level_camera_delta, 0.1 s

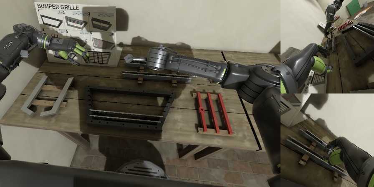R 57 461 476, 3 98 18, 8 -18 98, 11, tips 15 34 124, 24 60 125, 6 60 125, -10 40 66, -21 39 60. L -280 428 483, 42 91 2, -91 42 -6, 39, tips 15 -20 124, 24 -74 125, 7 -74 125, -10 -40 66, -22 -39 59. Base. Head 6 55. Camera 546, 0 82 57, 100 0 0

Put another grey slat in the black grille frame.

R525502547503501501500t500500499i500500500m500499500r500499499l500500500 L500500500t500500500i500500500m500501500r500500500l500500500 B500500500
